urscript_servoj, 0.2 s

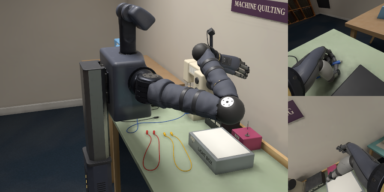R joints 86 60 -53 142 -125 90 -47, 474 -156 479, 52 63 -57, 77 -64 0, 96, tips 15 -12 123, 21 106 124, 4 106 125, -13 107 122, -28 104 102. L joints 0 39 14 73 -6 -96 145, 314 698 -5, 18 44 -88, 92 -38 0, 0, tips 18 -36 105, 19 -57 106, 6 -43 72, -10 -40 64, -21 -39 57. Torso joints 796. Base. Camera -319 -1366 894, 29 89 -36, 95 -31 -1
servoj([1.4987, 1.0432, -0.9254, 2.4760, -2.1752, 1.5760, -0.8248]) # right
rq_move(0) # right
set_thumb([0.015, -0.012, 0.123]) # right
set_index([0.021, 0.106, 0.124]) # right
set_middle([0.004, 0.106, 0.125]) # right
set_ring([-0.013, 0.107, 0.122]) # right
set_little([-0.028, 0.104, 0.102]) # right
servoj([-0.0025, 0.6809, 0.2443, 1.2694, -0.1056, -1.6787, 2.5306]) # left
rq_move(255) # left
set_thumb([0.018, -0.036, 0.105]) # left
set_index([0.019, -0.057, 0.106]) # left
set_middle([0.006, -0.043, 0.072]) # left
set_ring([-0.010, -0.040, 0.064]) # left
set_little([-0.021, -0.039, 0.057]) # left
set_torso([0.796])
set_base([0.000, 0.000, 0.0000])

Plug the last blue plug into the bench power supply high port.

servoj([1.4993, 1.0411, -0.9264, 2.4750, -2.1760, 1.5772, -0.8246]) # right
servoj([-0.0012, 0.6809, 0.2433, 1.2663, -0.1059, -1.6766, 2.5309]) # left
rq_move(254) # left
set_thumb([0.018, -0.044, 0.101]) # left
set_index([0.020, -0.048, 0.103]) # left
set_middle([0.006, -0.043, 0.068]) # left
set_ring([-0.010, -0.040, 0.061]) # left
set_little([-0.020, -0.040, 0.055]) # left
set_base([0.000, 0.000, -0.0001])
